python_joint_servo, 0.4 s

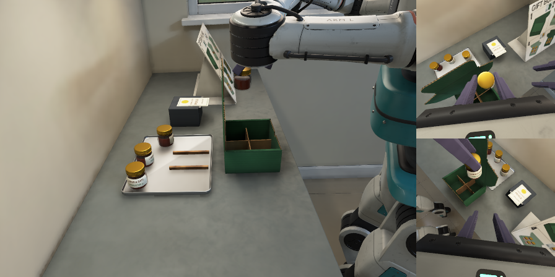R joints 68 58 -57 111 -88 78 -16, 477 -177 220, 21 45 -87, 90 -43 0, 45. L joints 89 14 -79 110 -122 100 88, 490 -8 257, 57 -4 -82, -4 -100 2, 48. Torso joints 388. Base. Camera 200 795 523, 39 -77 -51, -90 -43 -5
right.servo_j([1.188, 1.019, -0.989, 1.945, -1.530, 1.370, -0.272])
right.gripper.move(0.045)
left.servo_j([1.558, 0.244, -1.370, 1.921, -2.132, 1.748, 1.537])
left.gripper.move(0.048)
torso.move(0.388)
base.move(0.000, 0.000, 0.000)

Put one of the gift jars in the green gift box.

right.servo_j([1.187, 1.020, -0.989, 1.946, -1.531, 1.369, -0.270])
left.servo_j([1.465, 0.259, -1.547, 1.896, -2.231, 1.746, 1.802])
left.gripper.move(0.038)
